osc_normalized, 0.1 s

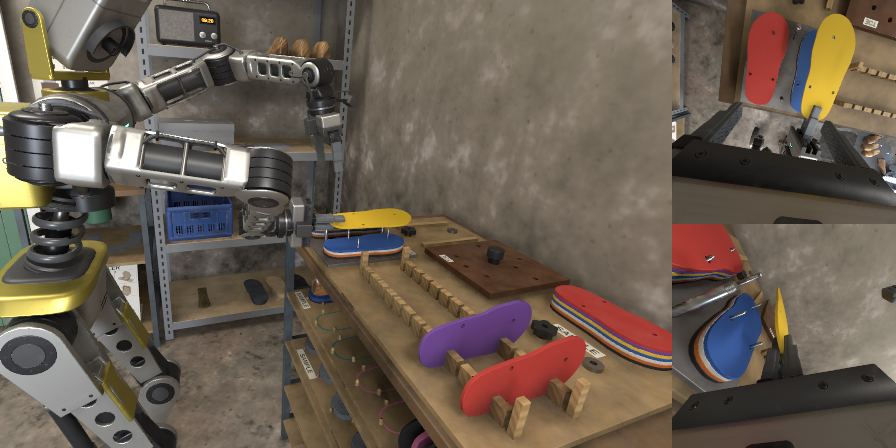R 559 -14 112, 100 -4 -1, 0 -12 99, 3. L 550 69 241, 21 1 -98, 7 -100 0, 110. Base. Camera 249 -863 439, 31 88 -35, 95 -31 7

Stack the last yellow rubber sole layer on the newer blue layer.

[0.003, 0.021, -0.046, -0.046, 0.009, -0.006, 0.99, 0.000, 0.000, 0.000, 0.000, 0.000, 0.000, -1.00, 0.000, 0.000, 0.000]
